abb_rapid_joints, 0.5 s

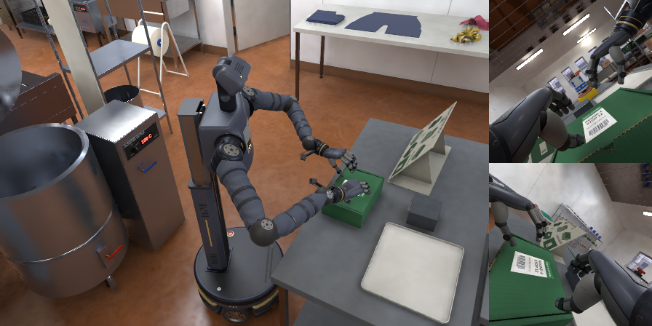R joints 63 61 -81 112 28 -19 48, 579 -146 965, 41 32 -85, 67 52 52, 58, tips 17 7 125, 21 79 125, 4 80 125, -12 80 122, -28 82 109. L joints 53 42 -84 115 -30 -38 91, 557 11 957, 60 -41 -68, -57 38 -73, 50, tips 15 -8 125, 21 -73 126, 4 -73 125, -13 -73 121, -27 -74 109. Torso joints 706. Base. Camera 356 -1320 2104, -15 76 -63, 99 13 -8
T_ROB_R: MoveAbsJ [63.3,60.6,-81.0,112.1,28.1,-18.5,47.9], vmax, fine, tool0;
T_ROB_R: g_MoveTo 57.8;
T_ROB_R: Set_thumb [17.3,6.7,124.9];
T_ROB_R: Set_index [21.1,79.4,125.4];
T_ROB_R: Set_middle [4.0,79.6,125.1];
T_ROB_R: Set_ring [-12.4,79.7,121.8];
T_ROB_R: Set_little [-27.8,81.7,109.5];
T_ROB_L: MoveAbsJ [53.3,42.1,-83.5,114.5,-29.6,-38.1,91.3], vmax, fine, tool0;
T_ROB_L: g_MoveTo 49.8;
T_ROB_L: Set_thumb [15.5,-8.0,124.7];
T_ROB_L: Set_index [21.4,-72.8,125.6];
T_ROB_L: Set_middle [3.7,-72.8,125.0];
T_ROB_L: Set_ring [-12.7,-72.9,121.2];
T_ROB_L: Set_little [-27.1,-74.2,109.5];
Set_torso [706.3];
Set_base [0.0,0.0,0.0];

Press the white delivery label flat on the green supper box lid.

T_ROB_R: MoveAbsJ [64.2,70.0,-73.2,122.3,27.8,-32.1,56.2], vmax, fine, tool0;
T_ROB_R: g_MoveTo 50.7;
T_ROB_R: Set_thumb [15.3,13.4,123.9];
T_ROB_R: Set_middle [4.1,79.1,125.0];
T_ROB_R: Set_little [-27.8,81.8,109.4];
T_ROB_L: MoveAbsJ [59.0,59.6,-80.3,121.1,-22.1,-27.1,93.0], vmax, fine, tool0;
T_ROB_L: g_MoveTo 38.7;
T_ROB_L: Set_thumb [15.2,-19.8,124.4];
T_ROB_L: Set_index [21.4,-73.7,125.6];
T_ROB_L: Set_middle [3.7,-73.6,125.0];
T_ROB_L: Set_ring [-12.7,-73.6,121.2];
T_ROB_L: Set_little [-27.1,-74.7,109.4];
